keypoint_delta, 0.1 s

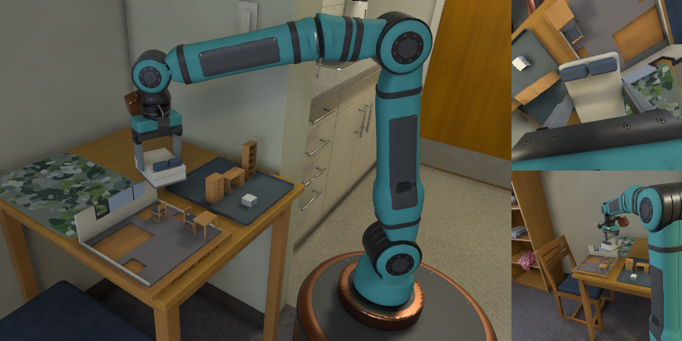R -215 480 912, 0 100 0, -81 0 -59, 85. Camera 1395, 2 48 88, 100 -5 0

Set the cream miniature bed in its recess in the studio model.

R476489454508500456491499541
